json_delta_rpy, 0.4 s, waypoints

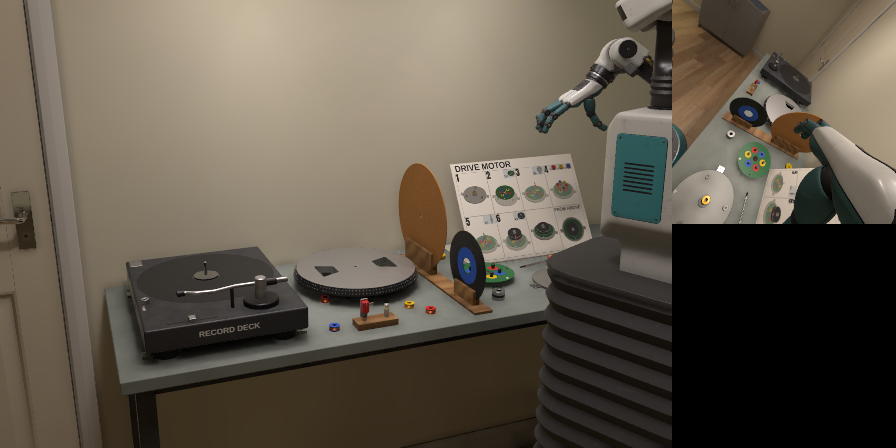R 383 -355 392, 3 0 -100, 51 86 1, 96, tips 15 -36 106, 21 130 107, 4 130 108, -13 131 104, -31 125 83. Base. Camera -579 1329 716, 71 -64 -29, -67 -74 -1

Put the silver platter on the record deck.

{"arm": {"position": {"x": 2.5, "y": 6.5, "z": -7.0}, "rotation": {"roll": 0.1, "pitch": -0.5, "yaw": 3.8}, "thumb": {"thumb_x": -0.7, "thumb_y": -0.2, "thumb_z": -0.3}, "index": {"index_x": -0.1, "index_y": 0.0, "index_z": 0.0}, "middle": {"middle_x": 0.1, "middle_y": -0.2, "middle_z": 0.5}, "ring": {"ring_x": 0.1, "ring_y": -0.6, "ring_z": -0.3}, "little": {"little_x": 0.1, "little_y": 0.1, "little_z": 0.0}}}
